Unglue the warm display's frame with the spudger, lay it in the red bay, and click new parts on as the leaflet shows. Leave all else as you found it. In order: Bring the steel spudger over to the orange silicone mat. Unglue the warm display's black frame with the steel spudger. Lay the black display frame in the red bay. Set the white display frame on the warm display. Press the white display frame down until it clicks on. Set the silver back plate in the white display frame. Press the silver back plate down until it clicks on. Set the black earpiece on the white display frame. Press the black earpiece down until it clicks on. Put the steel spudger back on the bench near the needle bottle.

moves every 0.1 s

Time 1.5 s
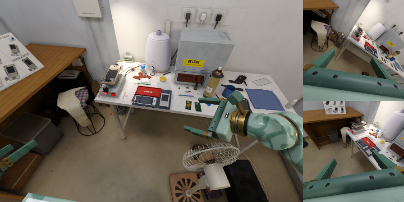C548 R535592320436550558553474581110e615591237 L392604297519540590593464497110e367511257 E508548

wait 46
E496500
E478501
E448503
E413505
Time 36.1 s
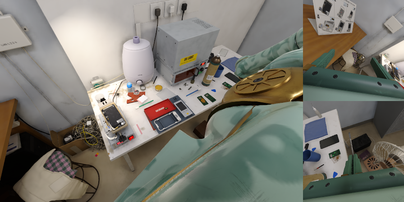C551 R631626380558577526541500409003e603526323 L384603184438540568557464574110e401510142 E454551

hold
hold
hold
hold
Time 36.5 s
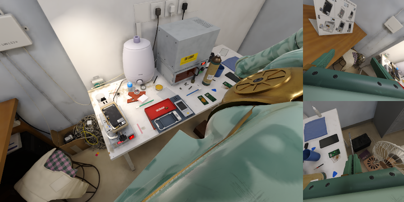C551 R631626380558577526541500409003e603526322 L384603184438541567557465574110e401510141 E454551

hold
hold
hold
hold
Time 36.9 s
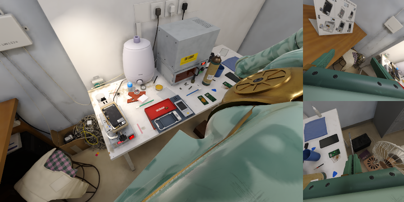C551 R631626380558577526541500409003e603526322 L384603184438541567557465574110e401510141 E454551

hold
hold
hold
hold
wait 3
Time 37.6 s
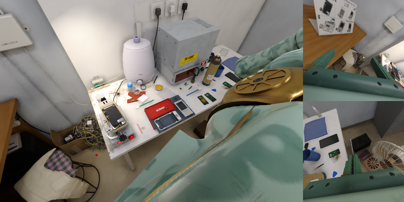C551 R631626380558577526541500409003e603526322 L384603184438540567557464574110e401510141 E454551

R490500497500497501500
R478500495499493501500
R465500491499488502500
R454501489498484503500
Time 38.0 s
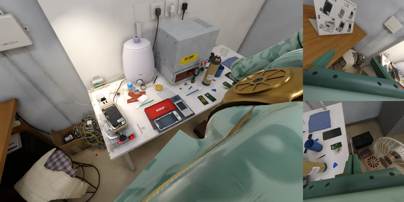C551 R620626377553578532552500415003e603524321 L384603184438541567557465574110e401510141 E454551

R448501487498482503500
R445502487498482503500e503497495
R445502486498482503500e502501497
R445502486497481503500e500502501
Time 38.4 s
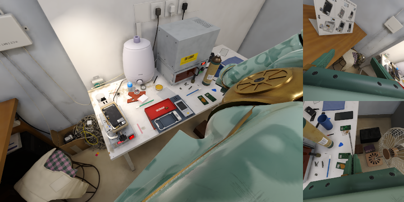C551 R597627371540581542573500431003e604522319 L384602184438541567557465574110e401510141 E454551

R444501486497481503500e498503504
R444501486497481503500e497505506
R445502485497482502500e496509508
R444502485497482502500e495512510
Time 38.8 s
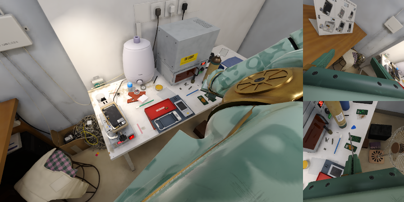C551 R574628365526584548588500453003e603525322 L384603184438541567557464574110e401510141 E454551

R444502485497481502500
R444502485496481502500
R445501484496482501500
R445501484496482501500
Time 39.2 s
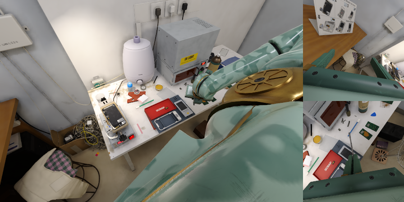C551 R551628359511587548598499479003e599531327 L384603184438541567557464574110e401510141 E454551

R445501484496481501500
R445501484496481501500
R446501484497482501500
R448502485497482501500
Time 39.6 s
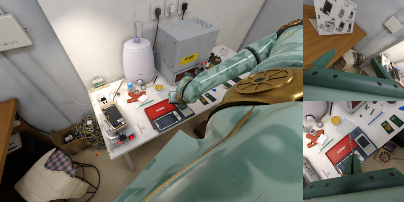C551 R528628352498589545600500505003e592541335 L384603184438541567557464574110e401510141 E454551

R451501486497483500500
R453501486497484500500
R454501486497485500500
R455501486497485500500e469520514
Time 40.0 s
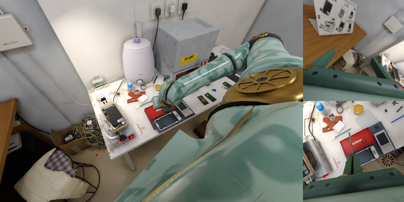C551 R508629347489591539596500528003e581552341 L384603184438541567557465574110e401510141 E454551

R456500486497485499500
R458500486497485499500
R466500488498488500500
R475500492498492500500
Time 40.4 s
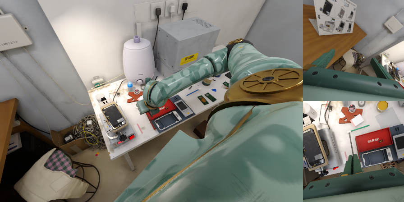C551 R492629341483593534589500546003e569558346 L384603184438541567557464574110e401510141 E454551

R487500496499496500500
hold
hold
hold
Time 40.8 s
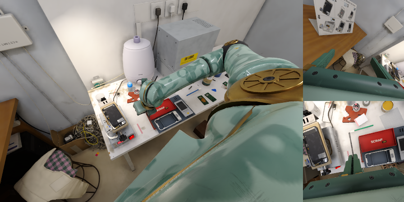C551 R490629341482593533588500548003e566560347 L384603184438541567557464574110e401510141 E454551

hold
hold
hold
hold
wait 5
